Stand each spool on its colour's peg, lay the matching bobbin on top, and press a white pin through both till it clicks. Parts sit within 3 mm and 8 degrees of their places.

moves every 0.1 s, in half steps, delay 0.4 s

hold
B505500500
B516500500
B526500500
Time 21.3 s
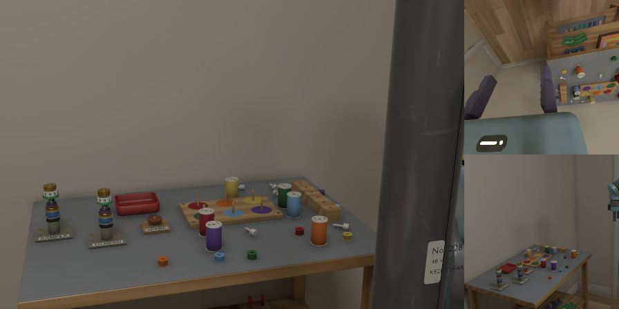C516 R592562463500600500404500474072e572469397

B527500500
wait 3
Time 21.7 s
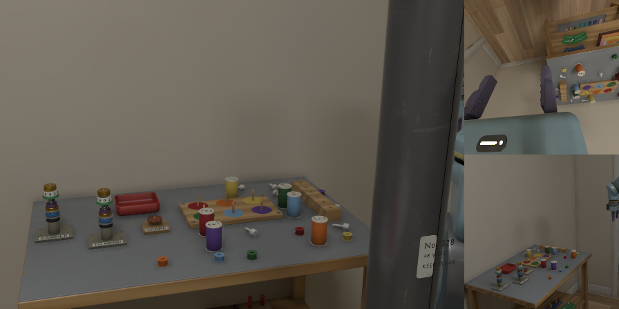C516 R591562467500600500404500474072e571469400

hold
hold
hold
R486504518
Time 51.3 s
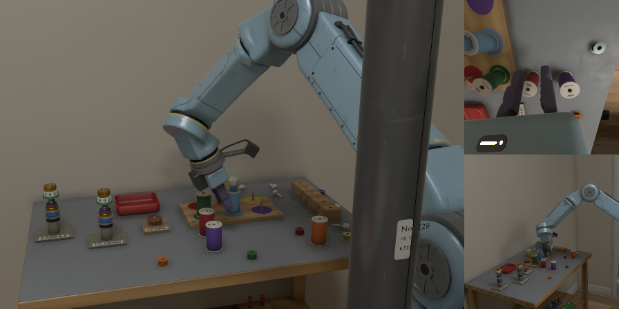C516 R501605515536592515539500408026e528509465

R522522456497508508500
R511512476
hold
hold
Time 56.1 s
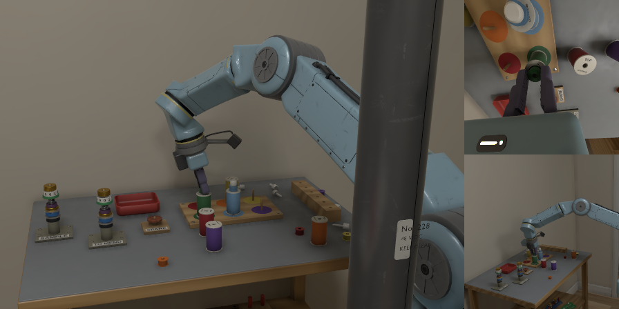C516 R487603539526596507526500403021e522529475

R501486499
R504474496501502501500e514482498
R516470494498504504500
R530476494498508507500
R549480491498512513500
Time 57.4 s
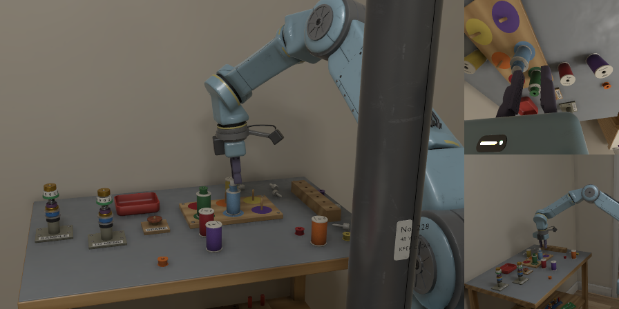C516 R508596534508600501508500400024e546512474

R596526483503524524500
R594530485504524526500
R596532486506524524500
R588532487506522522500
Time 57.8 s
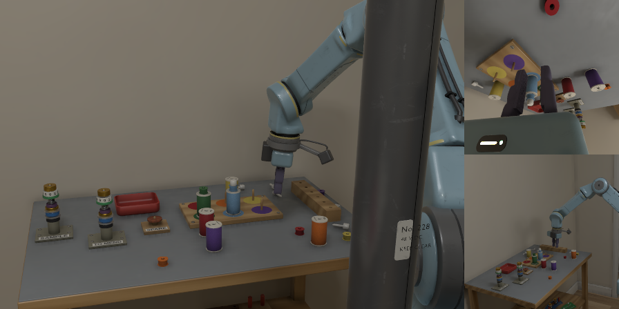C516 R529601530489599502489501401021e568506471

R573528488506518519500
R560526491506514516500
R541520495504510510500
R517510498
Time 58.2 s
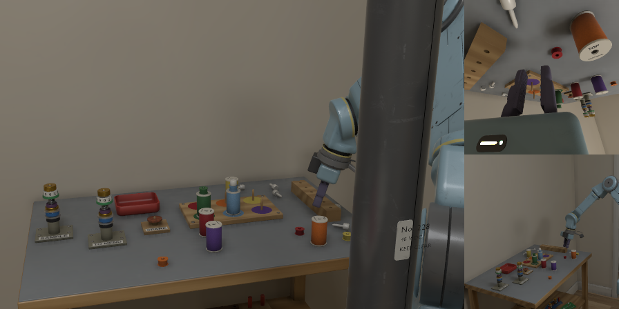C516 R549608527472595509471500404021e591506468

R506502500501502501500
hold
hold
R500516500
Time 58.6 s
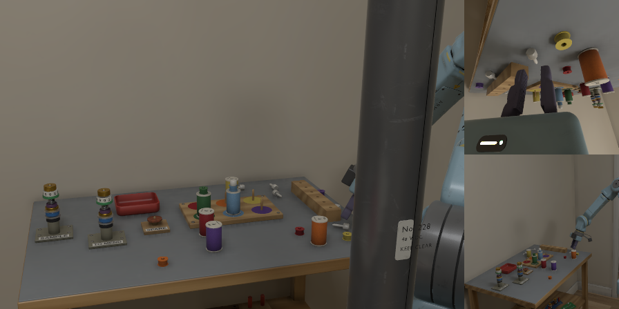C516 R562613525462591516461500408021e607511464

R500532500
R501534501
R501526501
R501514501
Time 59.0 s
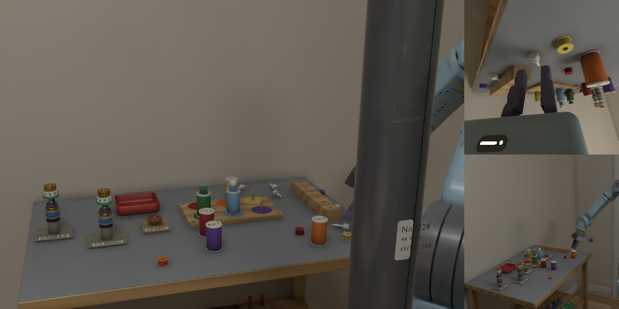C516 R563613525462591517460501408021e608511464

R500506500
hold
R500500500500500500479
hold
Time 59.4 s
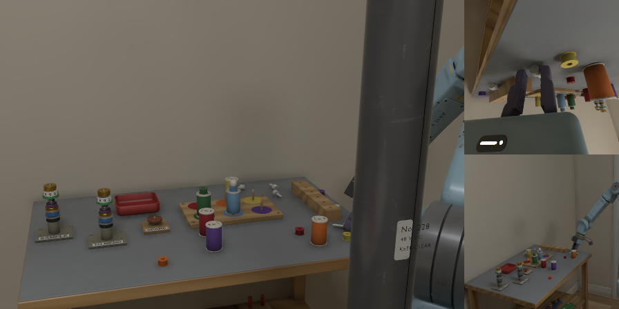C516 R563620525462591517460501408021e608515467

hold
hold
hold
hold
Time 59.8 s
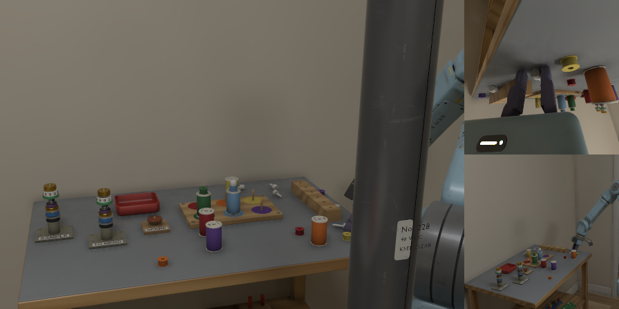C516 R563620525462591517460501408019e608515467

hold
hold
R496486501497498497500
R489474502496494493500
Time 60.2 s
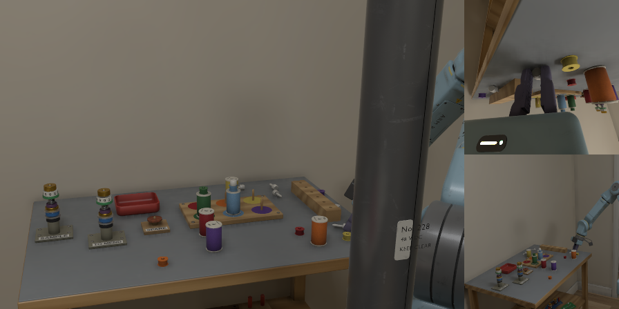C516 R563620525462591517460501408013e608515467

R474468502495488486500
R462468505491482478500
R444466507490474468500
R433464507491468460500
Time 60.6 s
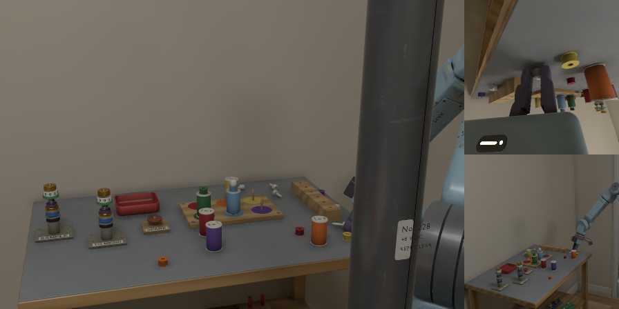C516 R563618525463591516461500408013e607515467

R426462508491466454500
R426464511494466454500
R424466512495466453500
R423466513499464452500
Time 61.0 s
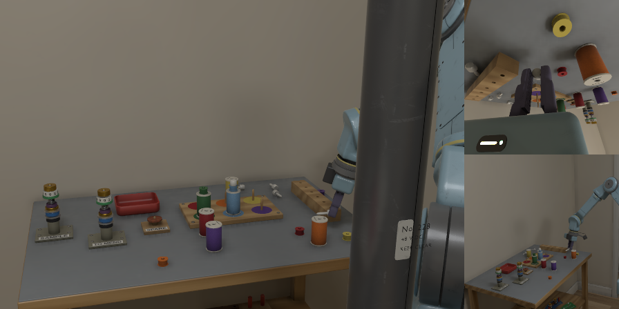C516 R553611526479598505476500403013e592508469

R424468515502464452500
R423470516506464454500e390518495
R426476516509466454500e396524492
R424478518512466454500
